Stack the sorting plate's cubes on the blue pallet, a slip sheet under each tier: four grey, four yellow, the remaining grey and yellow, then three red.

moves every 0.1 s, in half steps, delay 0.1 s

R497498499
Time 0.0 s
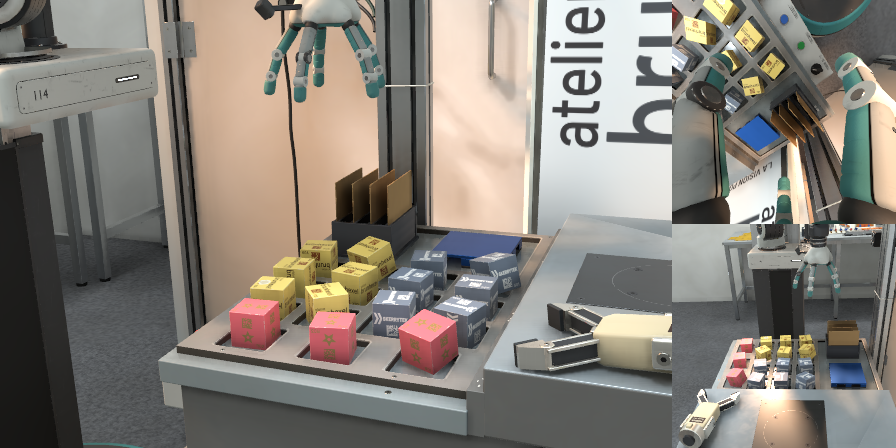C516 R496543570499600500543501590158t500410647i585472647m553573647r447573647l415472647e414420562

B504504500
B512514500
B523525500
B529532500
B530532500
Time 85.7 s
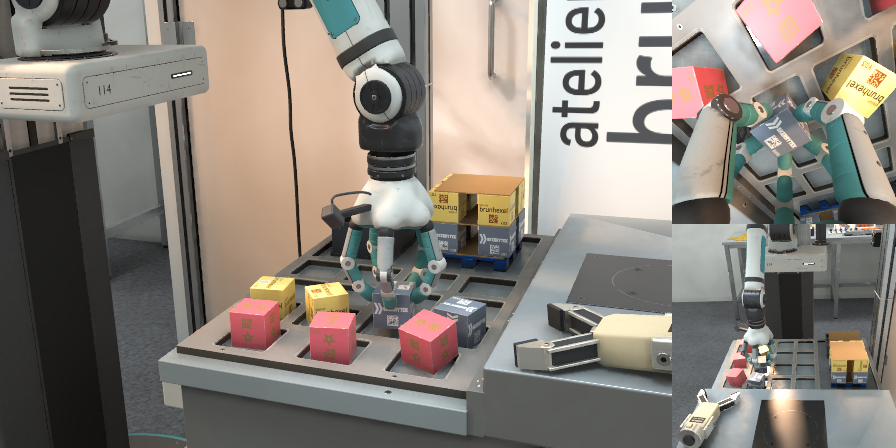C516 R516601502500600500524500597047t500466646i530491646m517525646r483525645l470490646e464454531

R528440578500506500500
R531448591500506500500
R533452594500506500500
R533452594502506499500
R532452592502506499500m498490497r502491497
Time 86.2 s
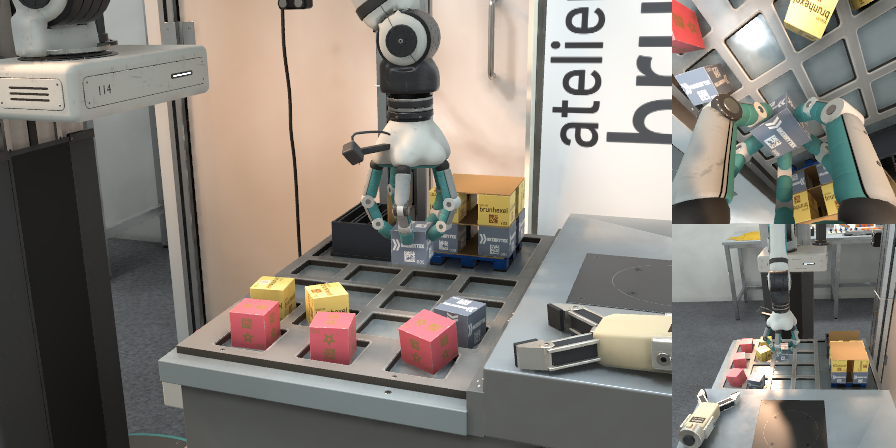C516 R524586523500600499529501596047t500466646i530491646m517525646r483525646l470490646e463444544

R532452592503506501500
R534452591503506501500
R534452591502506499500
R532454592500506500500
R532456592
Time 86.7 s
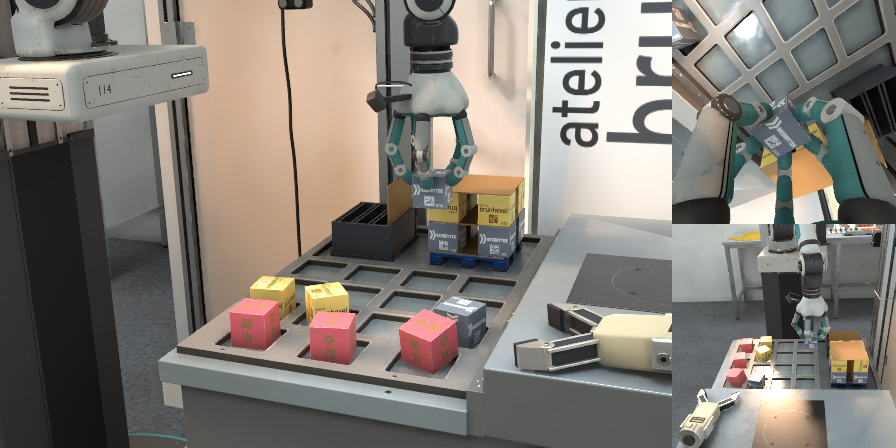C516 R534573550501600499535500594047t500466646i530490646m517525646r483525646l470490646e461439558

R533466590502504499500
R528482581502506499500
R515506551
R506522519t500509497i487503495m499490497r501491497
R500518500
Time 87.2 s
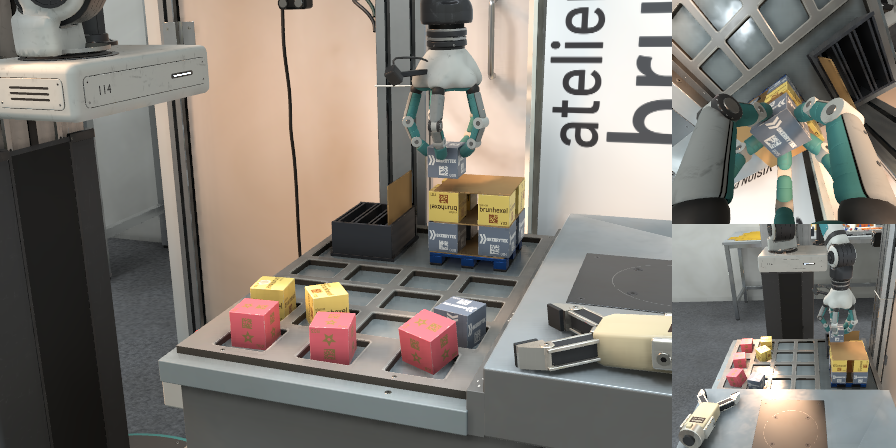C516 R541569569500600499539501592047t500466646i529490646m517525646r483525646l470490646e462440568

R497506499502500499500
hold
R497498499
Rt500507498i490503496m499493498r501493498l509502497
R500504500498500501500t500502499i497501499m500498499r500498499l503501499
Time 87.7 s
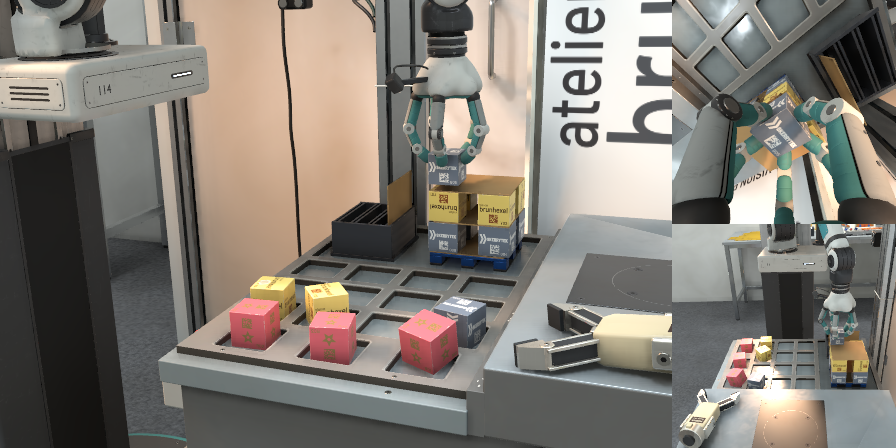C516 R541571569500600500539500592047t500466646i529490646m517525646r483525646l470490646e464441568

R502510503t500499500i501500500m501500500r500501500l499500500
R500508504m501500500
R498504501500502500500m501500500r499500500
Rt500499500i501500500m501501500r499500500l499500500
R497496499500500500500t500497500i503499500m502503500r497502500l497499500
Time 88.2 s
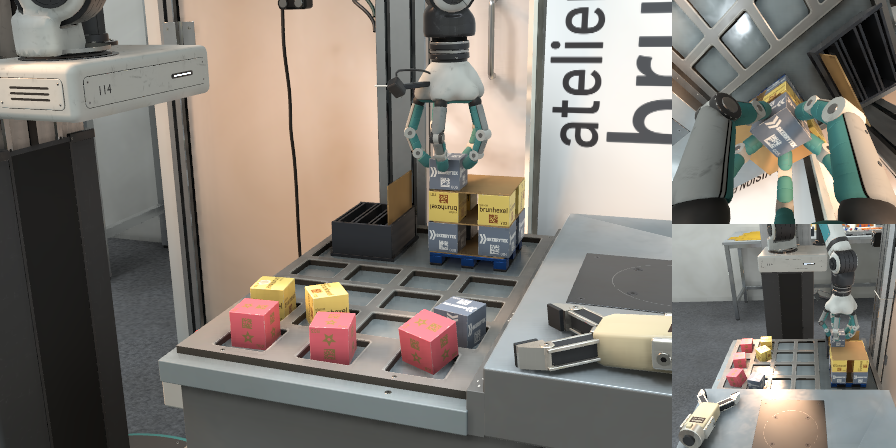C516 R542573570500600499540501592050t500464646i531490647m518526646r483526646l469490646e465443568

R497482499t500493500i509497500m506508500r493507500l492497500
R497466495t500493500r493508500
R496450472500502500500t500496500i506498500r495506501l494498500
R493446447500506500500t500501500
R491470420500508500500t500501500
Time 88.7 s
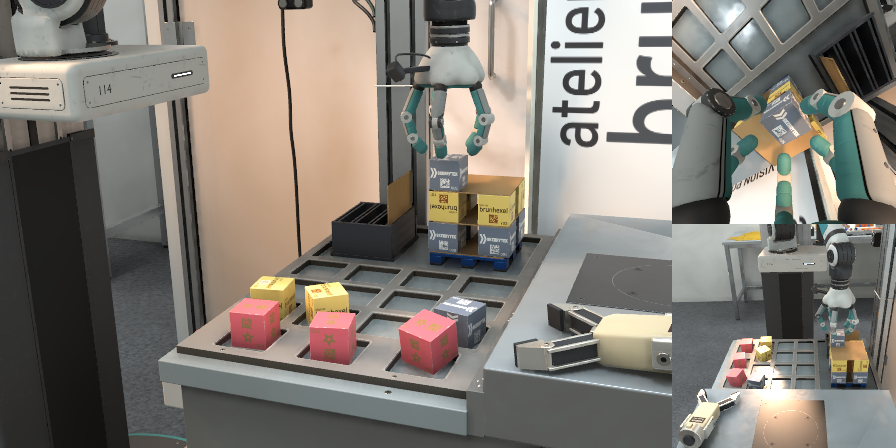C516 R542565566500600499540501591068t500457647i540487647m524534646r476533646l461487647e462440567

R491500404500508500500t500501500
R490522398500510500500
R490528398500510500500
R490530398500508500500
R490530398499508498500
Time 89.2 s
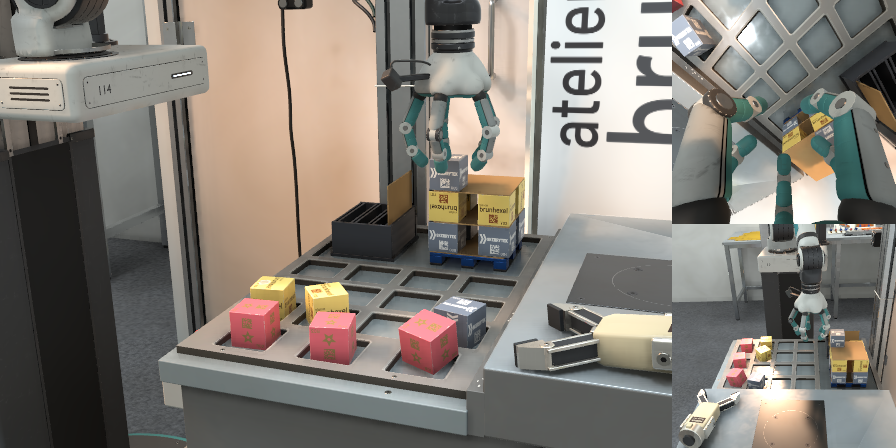C516 R539568541499600500548501588068t500458647i540487647m524534646r475534647l460487647e461440556

R490530398499510498500
R491530399499510498500
R491530399500510500500
R491532399500510500500
R490540402499508498500
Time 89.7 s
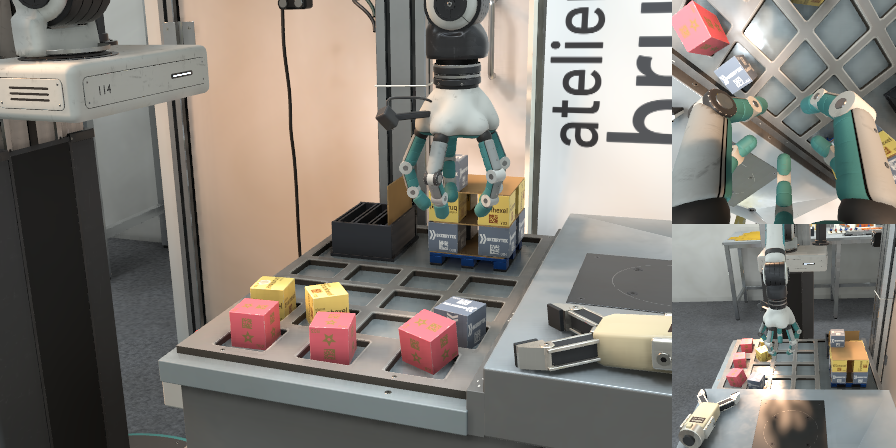C516 R537577514500600500555500583068t500458647i540487647m524534646r475534647l460487647e464447543

R490548409499508498500
R490562423499508498500
R492568438499508498500
R495558464
R497540486498504501500
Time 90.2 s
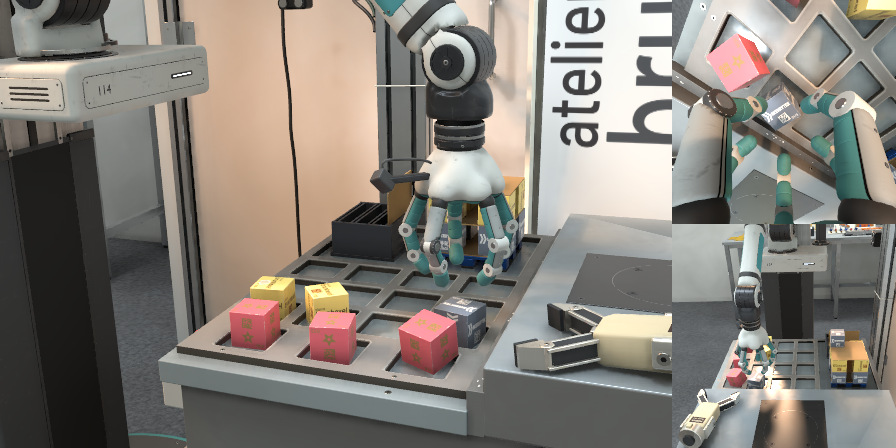C516 R536592493500600501561499579068t500458647i540487647m524534646r475534647l460487647e468460530

R497520499
R498504501499500498500
hold
hold
R501512502t500502500i498501500m500499500r501498500l501501500
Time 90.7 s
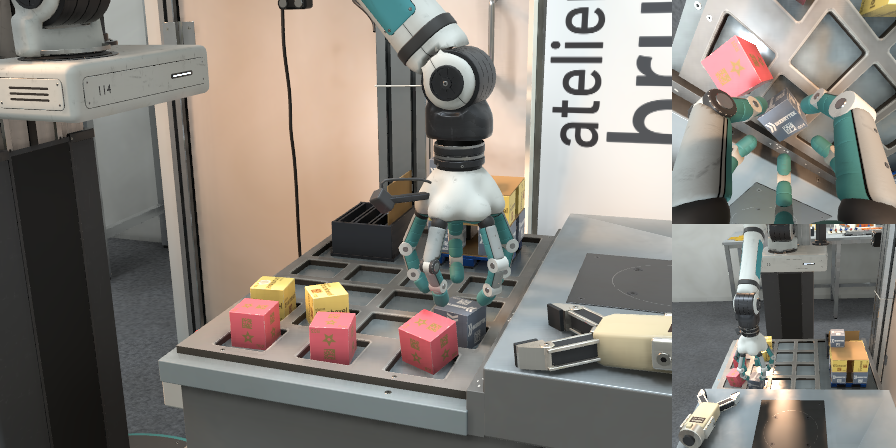C516 R536596493500600500562500579068t500458647i540487647m524534646r475534647l460487647e469464528

R502526503500498500500t500505500i495502500m498496500r503496500l505502500
R501532502r503496500
R500528500t500505500i495502500m498496500r503496500l505501500
R497520499t500505500i495501500m497497500r503496500l505501500
R497510499t500505500i495501500m497497500r503496500l505501500
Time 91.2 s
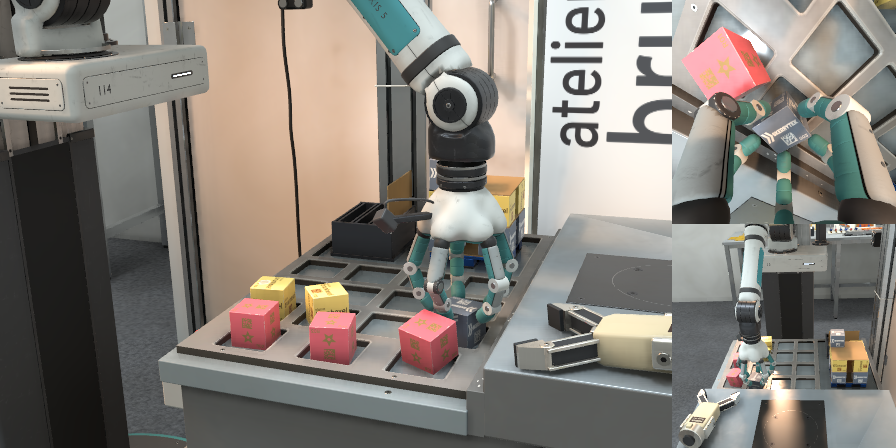C516 R536603493500600500561500579058t500464647i535489647m522530646r478530647l465489647e471468528

R497504499t500505500i495501500m497497500r503496500l505502500
Rt500499500i495502500m498496500r500499500l505502500
Rt500499500i499500500m501500500l505502500
Rt500503499i497501498m499498499r502496498l502501499
Rt500507498i492503497m496494498r505492497l507502497
Rt500510497i487504495m493490496r508489495l511503495
R498496501t500510497i486504495m493489496r508488495l512504495
R498484501i487504495m494490496
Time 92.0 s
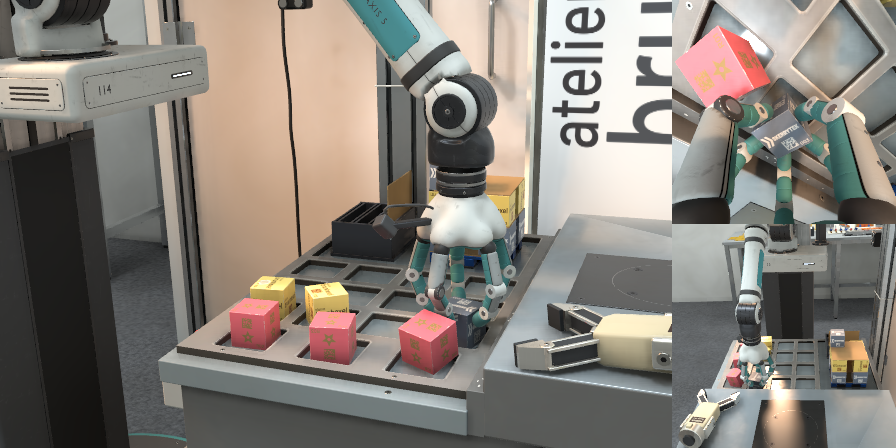C516 R536604493500600500561500579049t500467647i530490646m519527646r481527646l471491646e472469527

R499464503l512504495
R499434514500498500500m495491496
R501410530500496500500r506489496
R503398537500494500500
R503398542500492500500
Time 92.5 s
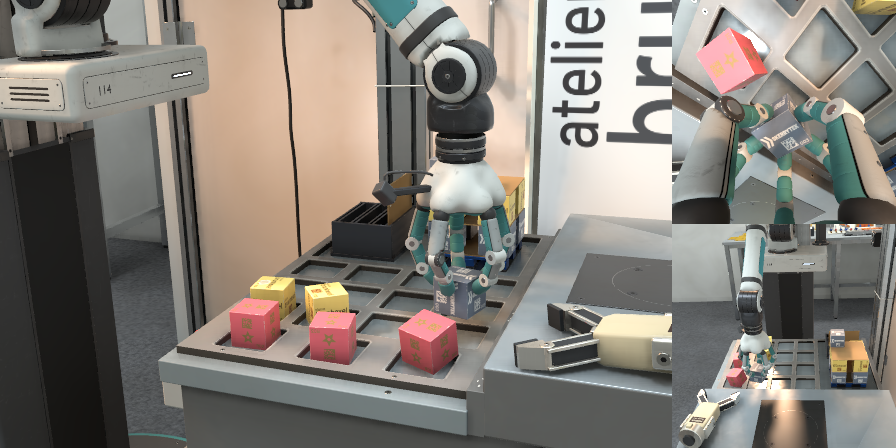C516 R536592496501600500560500580048t500468647i530491646m518527646r482526646l471491646e469460531

R503398542500492500500
R503400546501494502500
R506418563501494502500
R511438584503494501500
R511462600502494499500
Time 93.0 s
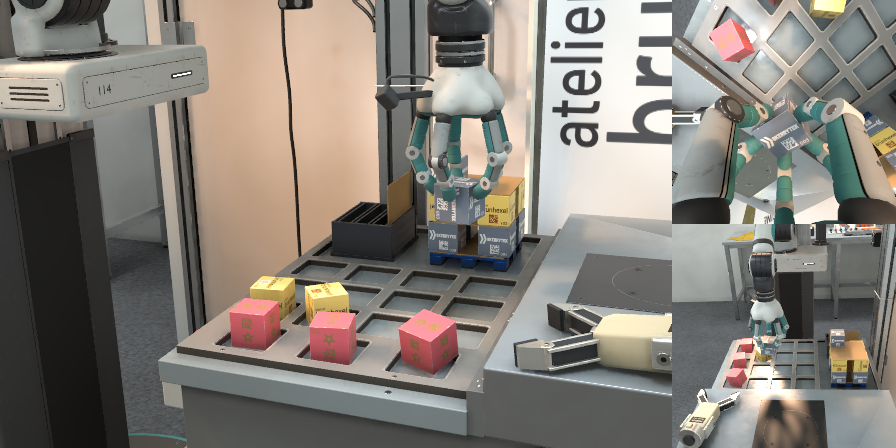C516 R538566509501600499555500584048t500468647i530491646m518527646r482526646l471491646e461444541

R511476604500494500500t500510496i487503495m496490496r505489495l512503495
R510484607501494502500
R510484607503494501500
R510484607502494499500
R513482608500492500500
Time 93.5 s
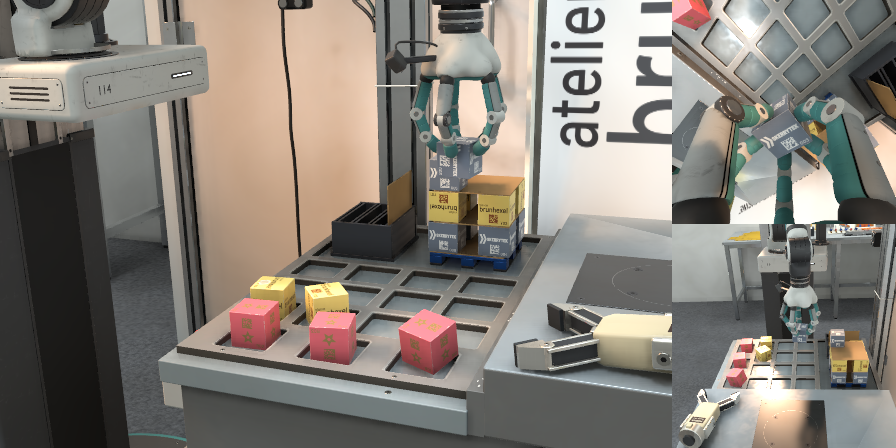C516 R542560537500600500550500587048t500468647i530490646m518526646r482526646l471490646e459438554

R511482609500492500500
R513484608502494499500i487503495r504489496
R510484607502494499500
R512486606502494499500
R511498604502494499500
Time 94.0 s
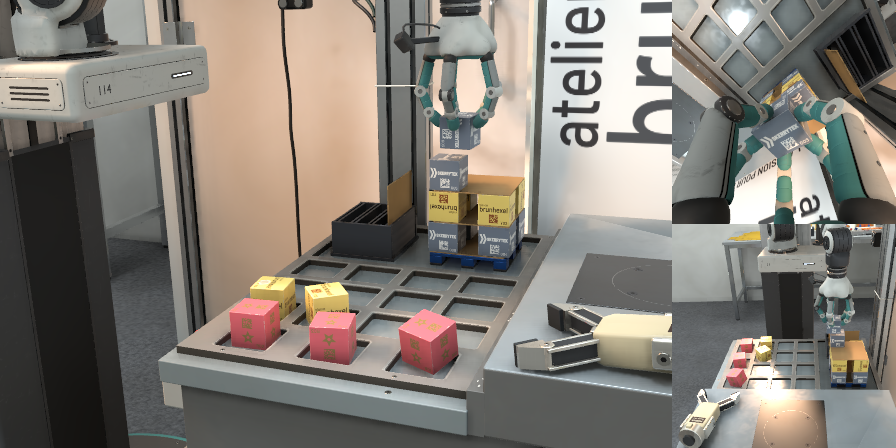C516 R546556566500600499545500589048t500468647i530490646m518526646r482526646l471490646e459437566

R509516594502494499500
R505550562500494500500
R501574527500494500500
R498568504
R496544498502498499500
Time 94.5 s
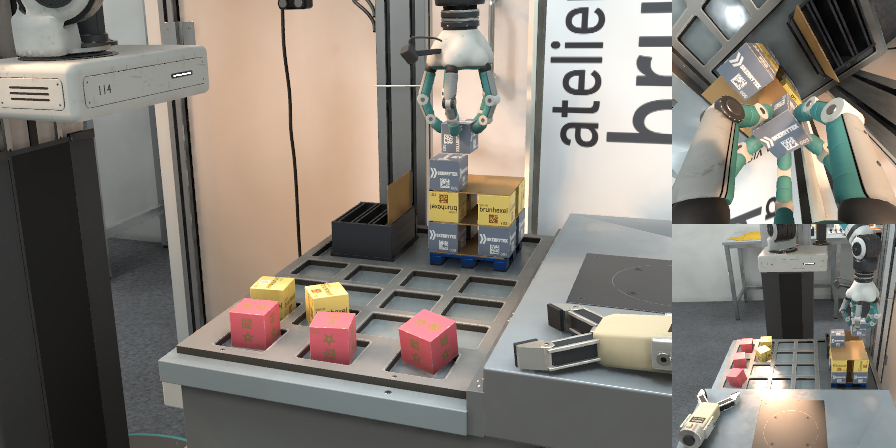C516 R548565586500600499540501592048t500468647i530490646m518526646r482526646l471490646e465443575

R496518498
R497504499i487502495m497491497r503489496l512504495
hold
hold
R500504500498500501500t500505498i494501498m499495498r502494498l506502498
R500512500t500501500i500501500m499500500r501500500l501500500
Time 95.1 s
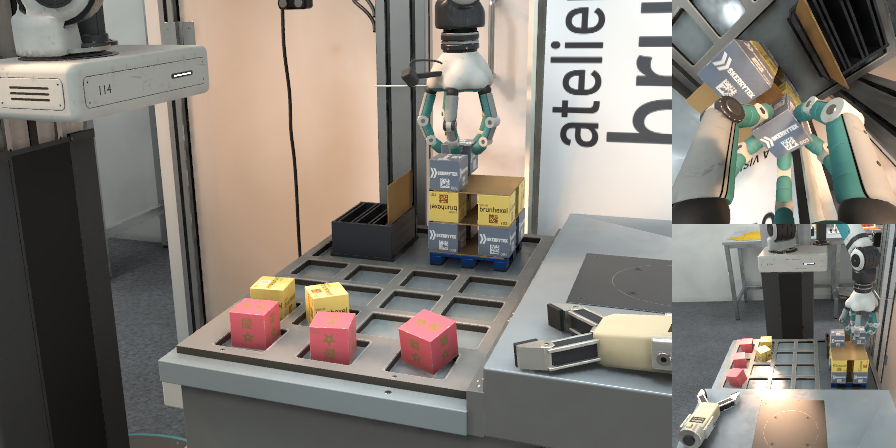C516 R548571586501600500539500592048t500468647i530490646m518526646r482525646l471490646e467446575

R500510500t500499500i501500500m500501500r500501500l499500500
R499504498m500501500r499500500
R497500499499500498500t500499500i500499500m501500500r499500500l499500500
R497496499i501499500m501500500r499500500
R497480499t500495500i505498500m504504500r497504500l495498500
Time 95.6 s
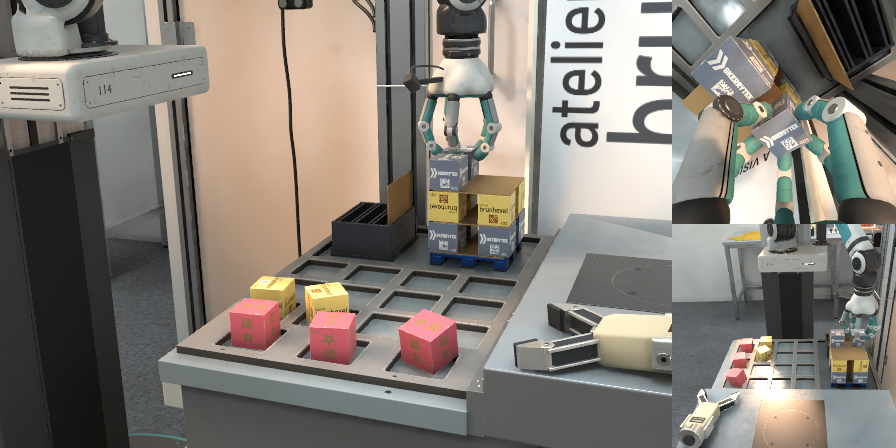C516 R549573586500600499539501592052t500465647i532490647m519528646r481527647l469490647e468447576

R495462496t500491499i509497499m506507500r493508499l491497499
R484440479500508500500t500493499i507498500r495506500l492497500
R469430458500518500500m503503500
R451450434500524500500t500500501
R439482417501526502500t500501500l499500500
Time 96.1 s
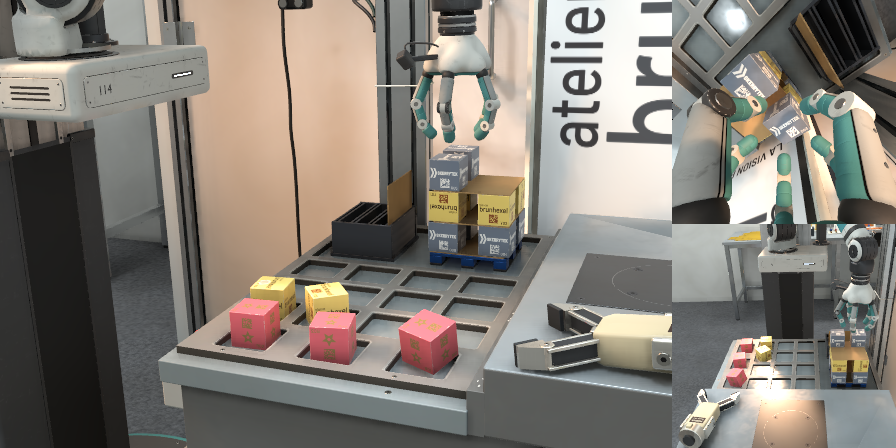C516 R547564583501600498543501590068t500457646i539487646m524534646r476533646l461487646e462440573

R435512410501528502500
R436526412500528500500
R436530412500528500500
R436530412500528500500
R436530412500528500500
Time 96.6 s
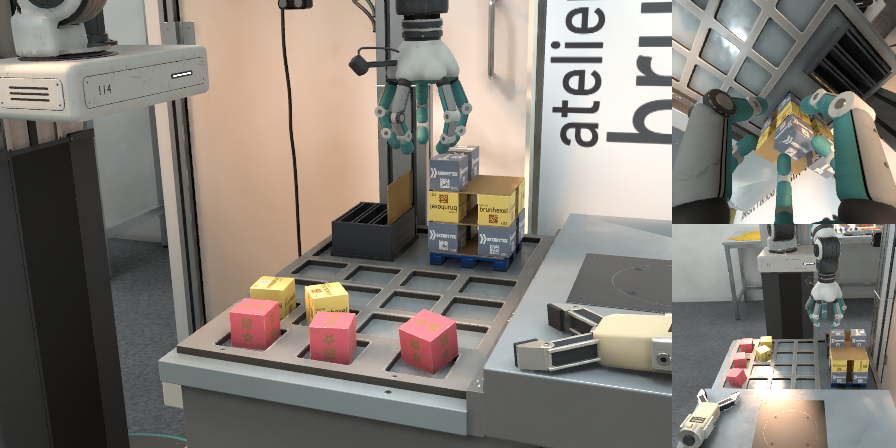C516 R529565559500600499566501576068t500458646i540487647m525534646r475534647l460487647e454433564

R434532413500528500500
R435530410500526500500
R435530410500526500500
R436530412500528500500
R437534414498528501500
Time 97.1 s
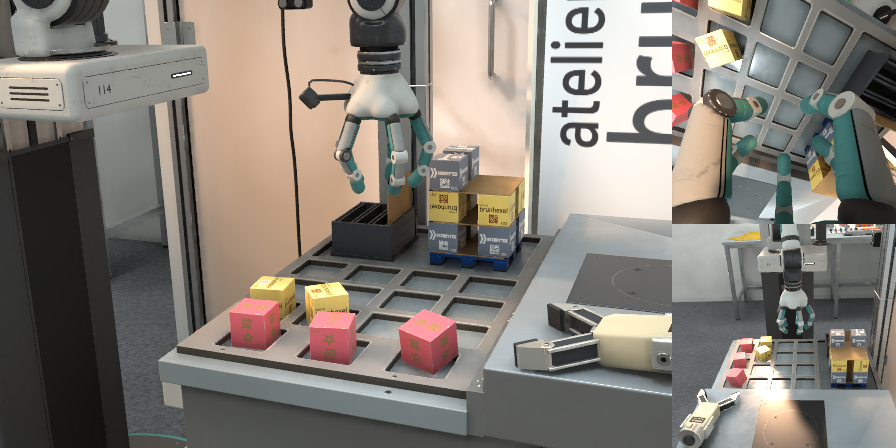C516 R513573536500600500582500557068t500458646i540487647m525534646r475534647l460487647e451431552

R437538414498528501500
R440548419500526500500
R449562430499526498500
R458570443497524499500
R474562466498518501500
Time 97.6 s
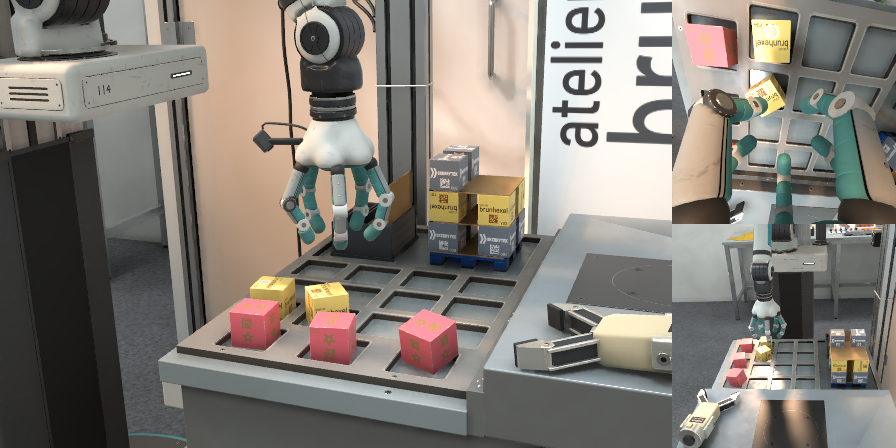C516 R499584516500600501593499536068t500458646i540487647m525534646r475534647l460487647e451436539

R488544486
R496522498
hold
hold
hold
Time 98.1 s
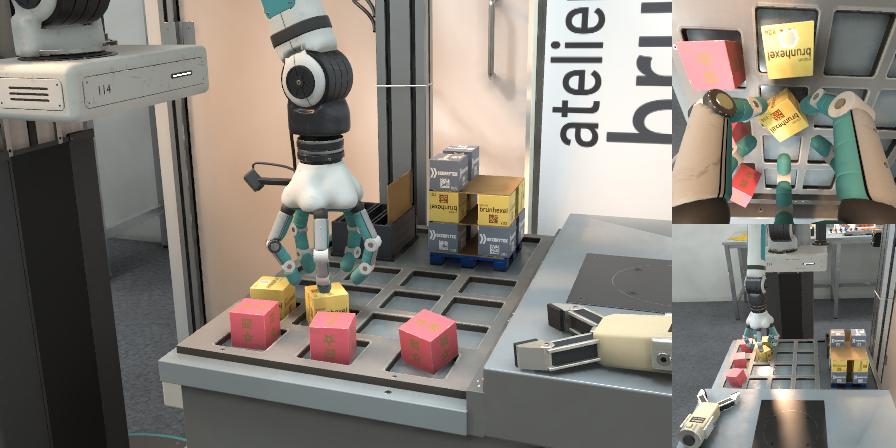C516 R494596510500600500596500527068t500458646i540487647m525534646r475534647l460487647e455442533

R501512502t500503500i496501500m498498500r502497500l503501500
R504524502500502500500t500505500i495502500m498497500r503496500l505502500
R501530502i495502500m498497500
R498528501t500505500i495502500m498497500r503496500l505502500
R497520499t500505500i495502500m498497500r503496500l505501500
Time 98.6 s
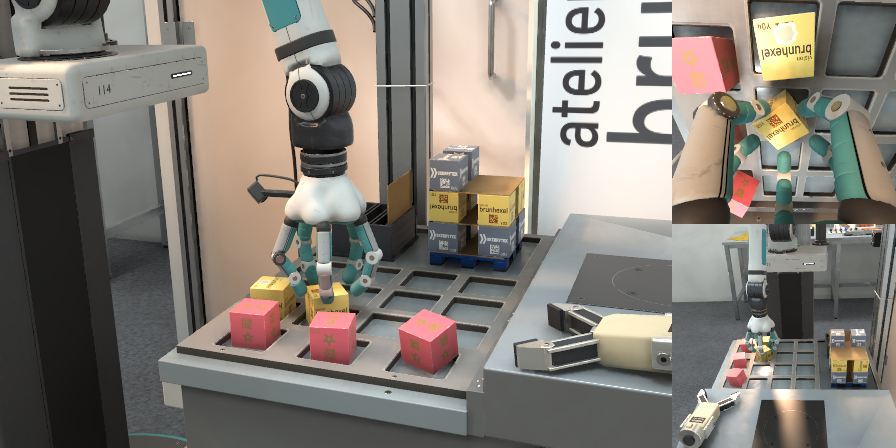C516 R495601510500600500597500526060t500463646i535489647m523531646r478530647l464489647e458445532

R497510499i495502500m498497500r503496500l505501500
R499504498t500505500i495502500m498497500r503496500l505501500
Rt500499500i495502500m498497501r500499500l505502500
Ri499500500m498497501r499500500l500501500
R498500501m497496500
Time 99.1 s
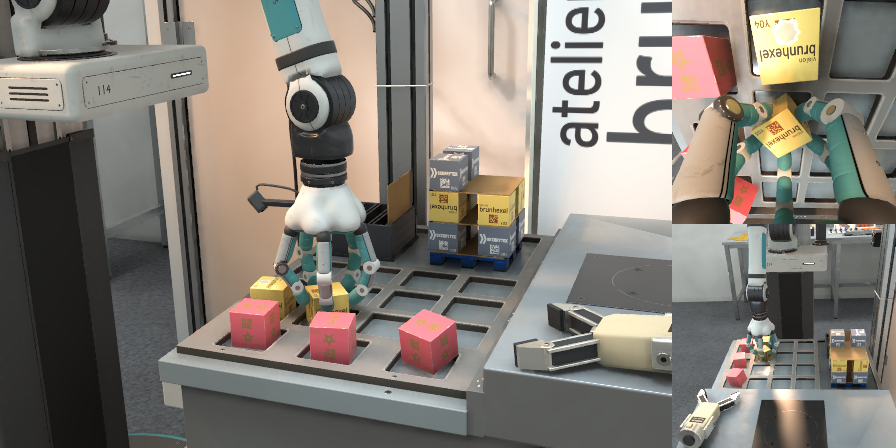C516 R495604510500600500597500526052t500466647i531491648m520528647r481528647l470490647e459448531

Rt500503499i495501498m498498499r502497499l504501499
Rt500507498i490503496m496495497r505493497l509503497
R497498499t500510497i486504494m494491495r508489495l514504495
R497482499t500510497i486504494m493489495r507489495l514504494
R504464502500498500500m495490496
R528448516499488498500r505490496
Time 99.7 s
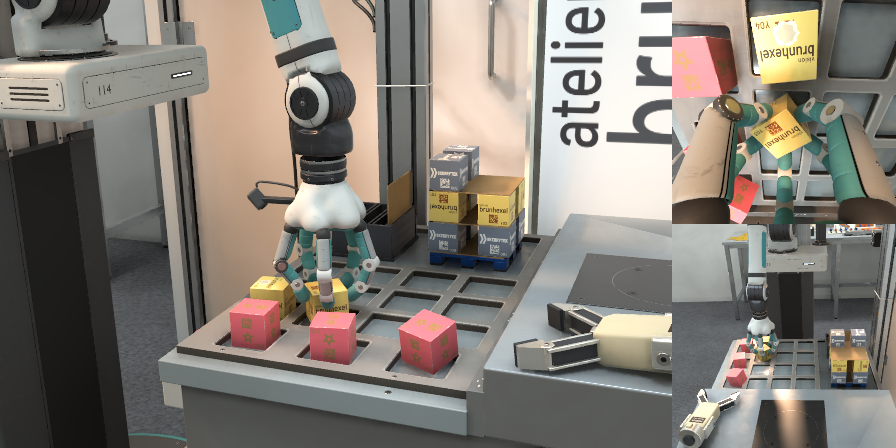C516 R495602510500600500597500526047t500467647i529491646m517525646r483526646l470491647e459447531

R553440532500478500500i486504495
R575442543500472500500
R586448546500468500500
R587452547502468499500
R587452547502470499500
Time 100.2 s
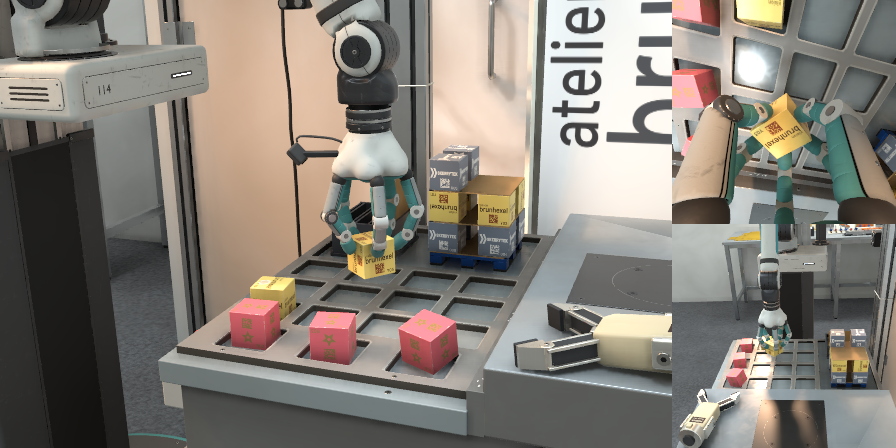C516 R512588520500600499588500547047t500467647i529491647m517525646r483525646l470491647e458441541

R584452551500470500500m497490496r504490496
R583452556500468500500
R577452562502468499500
R573454567502470499500
R568454572502470499500
